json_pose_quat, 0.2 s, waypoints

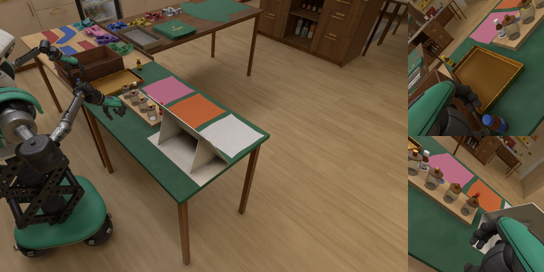R 410 -274 992, 1 0 -100, 100 0 1, 31, tips 15 24 124, 24 69 125, 6 70 126, -10 41 66, -21 39 59. L 438 301 942, 0 1 -100, -97 25 0, 37, tips 15 -21 124, 23 -73 125, 6 -73 126, -10 -40 67, -21 -39 60. Base. Camera 67 -1270 1792, 49 53 -69, 75 -67 2
{"right": {"position": [0.410, -0.274, 0.992], "rotation": [0.004, 0.707, 0.708, 0.000], "gripper": 0.031, "thumb": [0.015, 0.024, 0.124], "index": [0.024, 0.069, 0.125], "middle": [0.006, 0.070, 0.126], "ring": [-0.010, 0.041, 0.066], "little": [-0.021, 0.039, 0.059]}, "left": {"position": [0.438, 0.301, 0.942], "rotation": [0.002, -0.611, 0.791, 0.005], "gripper": 0.037, "thumb": [0.015, -0.021, 0.124], "index": [0.023, -0.073, 0.125], "middle": [0.006, -0.073, 0.126], "ring": [-0.010, -0.040, 0.067], "little": [-0.021, -0.039, 0.060]}, "base": [0.000, 0.000, 0.000]}

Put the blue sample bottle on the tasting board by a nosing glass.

{"right": {"thumb": [0.015, 0.023, 0.124], "middle": [0.006, 0.070, 0.125]}, "left": {"position": [0.440, 0.301, 0.936], "rotation": [0.005, -0.608, 0.794, 0.001], "index": [0.023, -0.073, 0.126], "ring": [-0.010, -0.040, 0.066]}}
